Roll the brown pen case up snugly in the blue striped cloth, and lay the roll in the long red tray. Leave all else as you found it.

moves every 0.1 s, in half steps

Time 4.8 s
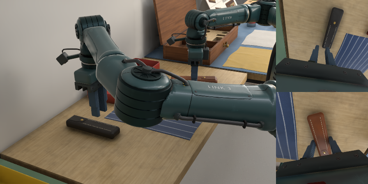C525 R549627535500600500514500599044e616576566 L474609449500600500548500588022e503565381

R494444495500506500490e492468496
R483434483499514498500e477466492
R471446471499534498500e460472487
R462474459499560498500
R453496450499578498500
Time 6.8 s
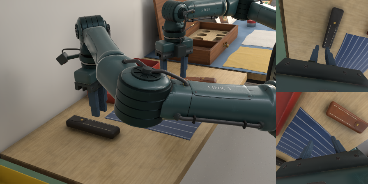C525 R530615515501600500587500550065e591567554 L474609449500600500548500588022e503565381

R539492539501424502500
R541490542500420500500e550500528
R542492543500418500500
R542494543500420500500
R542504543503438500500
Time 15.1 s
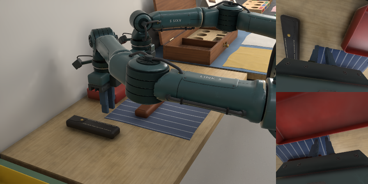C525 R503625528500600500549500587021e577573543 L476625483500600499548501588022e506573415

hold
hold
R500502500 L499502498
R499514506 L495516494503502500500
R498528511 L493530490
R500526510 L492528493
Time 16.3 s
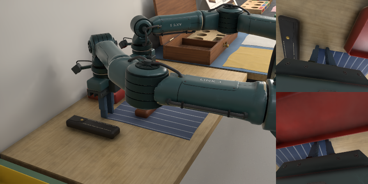C525 R503630529500600500548500588021e577576543 L475629482499600501549499587022e505575413

R494510492 L502514506
R493510490 L504514509499500498493
R494510492500500500494 L506514508
L505514506500500500496
R498510497499500498497
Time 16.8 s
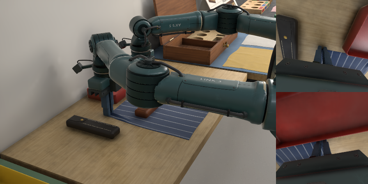C525 R502630528499600501548500588008e576575542 L476629483500600501549500587004e506575415

L500514503500500500497
R499510498500500500497
R499510498500500500500
L501514502
hold
hold
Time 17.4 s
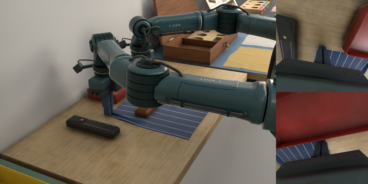C525 R502630527500600500548500588002e576575542 L476629483499600501549500587002e506575414

hold
R503490498 L506492498499500498500
R511466494 L512468493
R524442489502502506500 L524442482504500505500
R541434482508500514500 L537432473507500512500
R557444473512500523500 L549442466512498523500
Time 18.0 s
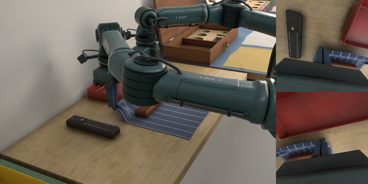C525 R507620525495600503549500587002e581570547 L481619480495600503549500587002e504569407

R563464468517500530500 L558460464517498530500
R563488468521500535500 L561484462519500536500
R559508469522500536500 L557506463520500537500
R554524472519502536500 L551524468520500537500
R547530476518502534500 L544530472521500535500
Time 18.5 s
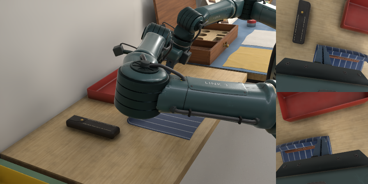C525 R522617517464591520549500587002e596568558 L496616472464591520549500587002e503566387

R542530479516500528500 L539528476516500528500
R534524482511500519500 L532522479511500522500
R520514493506500511500 L518514487
hold
L499502498500498500500
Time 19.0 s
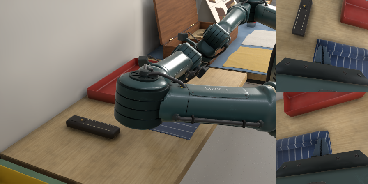C525 R529622513449582527548501588002e600570560 L503620468451582528549500587002e503568383

R500502503
hold
R500502503502502499520 L496500498498500501520
R498500501503502498500 L497500500
R497496500502502496500 L498496501497498502500
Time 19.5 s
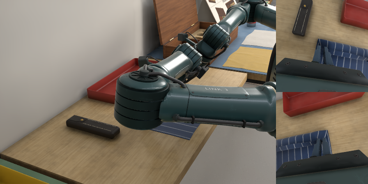C525 R529622513450582528549500587011e599570559 L503620468450582528549500587015e503568383

R495488496497502490500 L499488508494498495500
R486480495493502483500 L498480514491500484500
R470480497488500477500 L490480527487500475500
R457486499485500474500 L480486537484500472500
R457504502483500473500 L477504537484500472500
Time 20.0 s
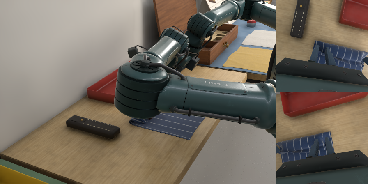C525 R524618513465591522549499587022e594567556 L500616473463591519548501588022e503565390

R467518502483500473500 L481520529485500474500
R489522498489500481500 L496524511489500481500
R510518493496500491500 L512518496
R531510485 L529508481499500498500
R543504478 L541504475
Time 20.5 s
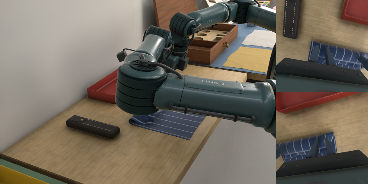C525 R522622511478597513549499587022e590569554 L501621475477597512548501587022e502567394

R551506475498500497500 L547506470498500497500
R557512473496500491500e513498508 L551512465496500491500e500496483
R576514471491500484500e518500511 L562512446491500484500
R597510470487500480500e530500517 L575510430487500480500
R606508472488500477500e531508519 L579506425486500478500
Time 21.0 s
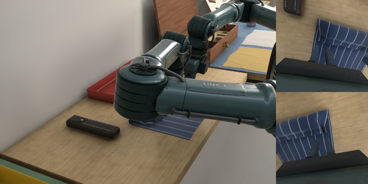C525 R541624504487599508549500587022e595569557 L517623463486599507549501587022e502567388

R597506473489500478500e526510515 L572506429488500477500
R572504479490500483500e520506510 L554504445490500483500
R548504487493500488500e516500508 L535504464492500489500
R524502495e507498502 L515502484
R509500498e500504500 L506500495
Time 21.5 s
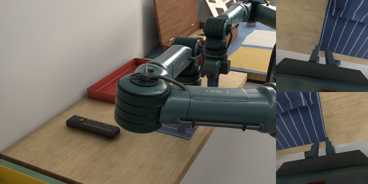C525 R557625499500600501549499587022e600570560 L529624451499600499549501587022e503568382

Re500502500
hold
hold
L498498501
hold
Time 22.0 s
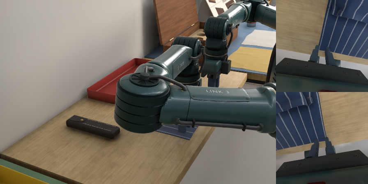C525 R558625499500600501549499587022e600571560 L529624451499600499549501587022e503568382

R502506496 L506504498502500499500
R508514491 L518512497
R510522490497500500500 L522518496502498499500
R508524494 L519524499
R503520498 L512522499
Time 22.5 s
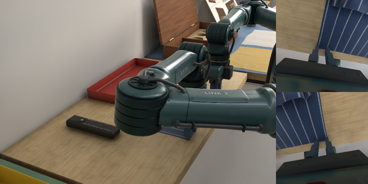C525 R559630498500600500549500587022e600573560 L533628450500600500548500588022e502570382

R502514499 L504514499
R502510499 L502508499
L500508500
L502510499
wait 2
R498508494499498498493 L502510503499500498493
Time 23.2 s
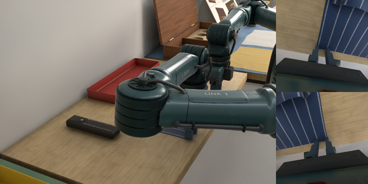C525 R559630498500600500549500587022e600573560 L534629450499600501548500588022e502571382

R496508491 L505510506
R496508491499500498493 L506510508500502497493
R497508492499500498494 L505510506500502497494
R497508492 L504510505499500498496
R496510495498500501497 L502510503499500498497
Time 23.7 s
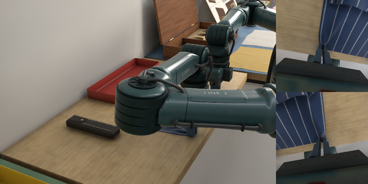C525 R558630496501600501549499587009e598573559 L535629452499600501548500588006e502571384

L501510502499500498497
R500508500499500498497
R500508500499500498500
hold
L500508500499500498522
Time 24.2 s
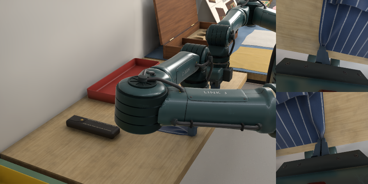C525 R558630495500600500549500587002e598573559 L535629452500600501548500588000e502571385

L500498500
L499486498
L495478496499502498500
L489478496
L492488496
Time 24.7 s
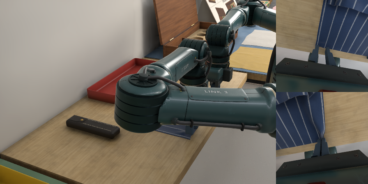C525 R558630495500600500549500587002e598573559 L534626451501600500549500587022e502569384

L496496498
hold
hold
L498508501
L498522501501498502500
L497528500
